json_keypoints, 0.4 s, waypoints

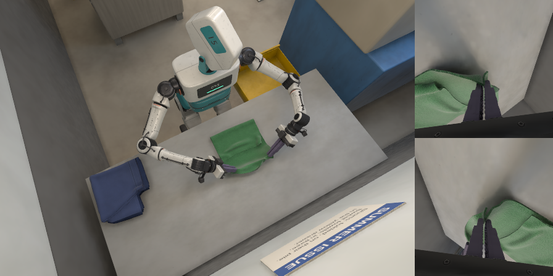R 553 -89 893, 26 66 -70, -90 -11 -43, 5. L 568 137 893, 24 -67 -70, 89 -13 43, 5. Base. Camera 736 -307 2154, -31 13 -94, 44 90 -2
{"right": {"points": [521.8, -168.9, 976.8, 564.2, -87.8, 898.2, 541.8, -90.5, 887.3]}, "left": {"points": [539.5, 217.7, 976.7, 579.2, 135.3, 898.1, 557.2, 138.5, 887.4]}, "base": [0.0, 0.0, 0.000]}

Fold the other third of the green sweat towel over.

{"right": {"points": [510.8, -168.2, 992.0, 547.9, -83.0, 915.0, 526.8, -91.1, 900.5]}, "left": {"points": [529.9, 221.2, 992.2, 560.2, 135.6, 913.1, 544.8, 142.4, 902.4]}, "base": [0.1, 0.0, 0.000]}
